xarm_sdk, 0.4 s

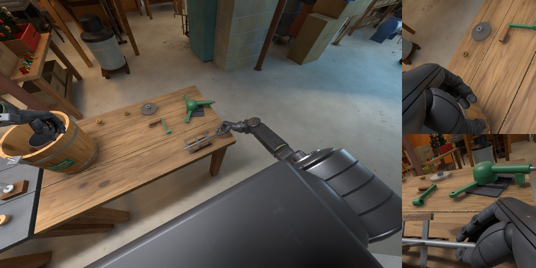R 469 -314 51, -1 82 -57, 100 0 -1, 3, tips 12 29 104, 20 45 106, 5 44 104, -8 34 48, -18 34 44. L 561 298 313, -22 8 -97, -88 42 23, 23, tips 13 -21 105, 18 -56 106, 4 -57 106, -11 -57 103, -23 -59 92. Base. Camera 118 -32 693, 50 -24 -83, -44 -90 0
right.set_servo_cartesian([469.0, -314.0, 50.5, -179.4, -55.4, 89.7])
right.set_gripper_position(33)
right.move_thumb(12.3, 28.7, 104.2)
right.move_index(20.4, 45.1, 105.9)
right.move_middle(4.8, 43.9, 104.4)
right.move_ring(-8.1, 34.2, 47.8)
right.move_little(-18.0, 34.1, 43.6)
left.set_servo_cartesian([561.5, 298.4, 313.1, 166.6, -1.4, -115.2])
left.set_gripper_position(239)
left.move_thumb(12.6, -21.5, 104.7)
left.move_index(17.6, -56.4, 105.7)
left.move_middle(3.7, -57.0, 105.9)
left.move_ring(-10.5, -57.4, 102.5)
left.move_little(-23.4, -58.7, 91.6)
base.move(0.0, 0.0, 0.0)

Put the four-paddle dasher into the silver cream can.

right.set_servo_cartesian([468.8, -282.5, 115.1, -180.3, -41.1, 91.6])
right.set_gripper_position(0)
right.move_thumb(13.3, 41.7, 99.2)
right.move_index(18.4, 36.1, 101.9)
right.move_middle(4.8, 40.9, 102.4)
right.move_ring(-9.0, 35.9, 47.3)
right.move_little(-17.7, 34.2, 43.6)
left.set_servo_cartesian([561.1, 298.6, 313.2, 166.7, -1.4, -115.2])
left.move_middle(3.2, -56.8, 105.8)
left.move_ring(-10.6, -58.1, 102.7)
left.move_little(-23.6, -58.5, 91.7)
base.move(0.1, 0.1, 0.0)
